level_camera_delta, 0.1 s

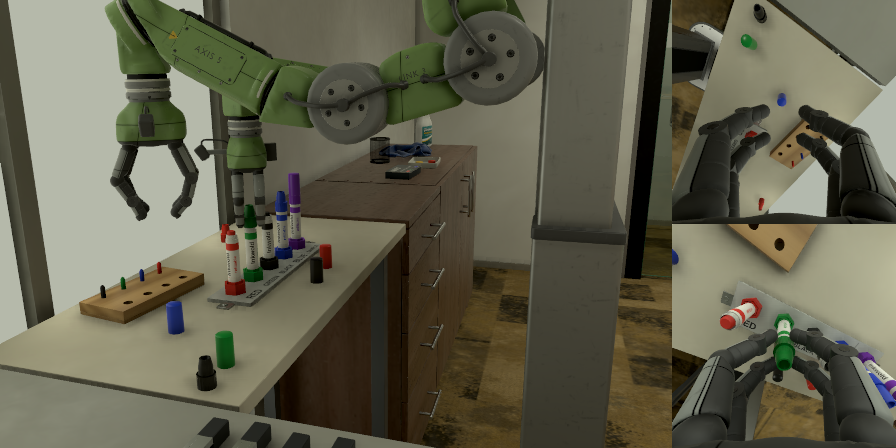R -163 271 1093, 0 100 0, -14 0 99, 12, tips 19 -14 146, 18 14 147, -18 14 147, -18 -13 146. L -257 194 861, 0 100 0, -98 0 -18, 31, tips 19 23 147, 18 -24 146, -18 -24 146, -18 24 147. Base. Camera 398, -1 25 97, 100 2 0

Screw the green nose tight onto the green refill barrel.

R500500500500501500499t500500500i500498500m500498500r500501500 L500500500500500500499t500501499i500499500m500500500r500500500 B500500500
